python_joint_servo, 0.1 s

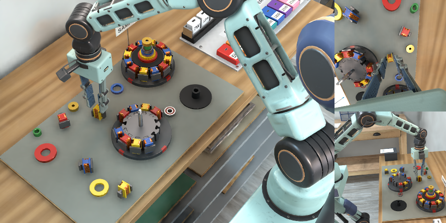R joints 15 46 35 84 -28 59 -74, 594 69 75, 0 0 -100, 98 18 0, 30. Torso joints 306. Base. Camera -117 623 1106, 41 -49 -77, -77 -64 0
arm.servo_j([0.270, 0.806, 0.608, 1.464, -0.497, 1.032, -1.300])
arm.gripper.move(0.030)
torso.move(0.306)
base.move(0.000, 0.000, 0.000)

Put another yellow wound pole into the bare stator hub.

arm.servo_j([0.276, 0.820, 0.619, 1.472, -0.521, 1.018, -1.280])
torso.move(0.307)
